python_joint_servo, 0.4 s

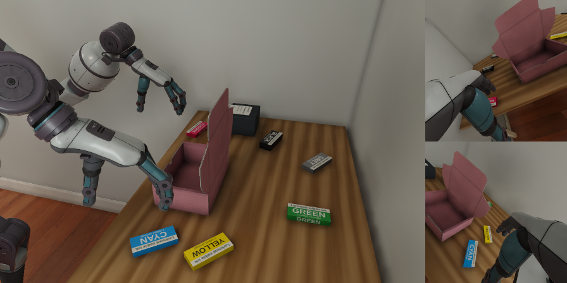R joints 64 37 -35 121 32 -95 41, 690 -150 174, 0 -1 -100, 99 10 0, 118, tips 21 -11 153, 30 126 155, 6 128 154. L joints 35 32 4 126 31 -94 14, 622 343 126, 1 1 -100, -100 4 0, 118, tips 22 11 153, 30 -126 155, 6 -128 154. Torso joints 438. Base. Camera 889 -539 534, -9 85 -51, 100 9 -1
right.servo_j([1.123, 0.647, -0.613, 2.120, 0.562, -1.654, 0.711])
right.gripper.move(0.118)
right.move_thumb(0.021, -0.011, 0.153)
right.move_index(0.030, 0.126, 0.155)
right.move_middle(0.006, 0.128, 0.154)
left.servo_j([0.618, 0.564, 0.070, 2.205, 0.543, -1.640, 0.238])
left.gripper.move(0.118)
left.move_thumb(0.022, 0.011, 0.153)
left.move_index(0.030, -0.126, 0.155)
left.move_middle(0.006, -0.128, 0.154)
torso.move(0.438)
base.move(0.000, 0.000, 0.000)

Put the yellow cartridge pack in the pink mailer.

right.servo_j([1.144, 0.709, -0.611, 2.002, 0.858, -1.387, 0.227])
right.gripper.move(0.086)
right.move_thumb(0.022, 0.006, 0.153)
right.move_index(0.030, 0.110, 0.155)
right.move_middle(0.006, 0.110, 0.154)
left.servo_j([0.807, 0.575, -0.055, 1.958, 0.611, -1.526, 0.049])
left.gripper.move(0.086)
left.move_thumb(0.022, -0.006, 0.153)
left.move_index(0.030, -0.110, 0.155)
left.move_middle(0.006, -0.110, 0.154)
